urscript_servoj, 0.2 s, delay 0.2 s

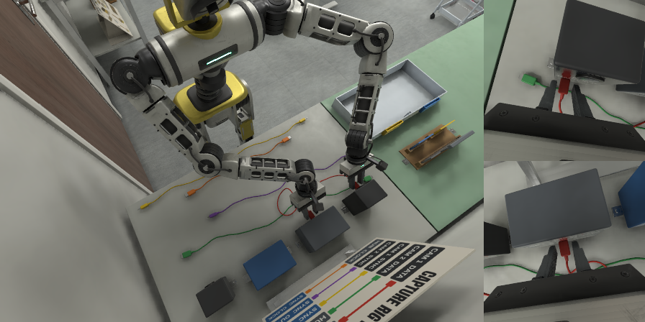R joints 48 -11 -63 53 12 -72 60, 550 75 56, 49 -1 -87, -2 -100 0, 30. L joints 83 46 -121 85 54 -34 65, 552 287 55, 49 -1 -87, -2 -100 0, 30. Torso joints 476. Base. Camera 586 -208 926, -36 19 -91, 53 85 -3
servoj([0.8349, -0.1878, -1.0930, 0.9295, 0.2073, -1.2562, 1.0437]) # right
rq_move(186) # right
servoj([1.4399, 0.8067, -2.1191, 1.4831, 0.9362, -0.5997, 1.1330]) # left
rq_move(186) # left
set_torso([0.476])
set_base([0.000, 0.000, 0.0000])

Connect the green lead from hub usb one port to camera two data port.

servoj([0.7919, -0.1073, -1.0955, 1.2821, 0.1943, -1.5136, 1.0940]) # right
servoj([1.5743, 0.9690, -2.1431, 1.7733, 0.8806, -0.7293, 1.1917]) # left
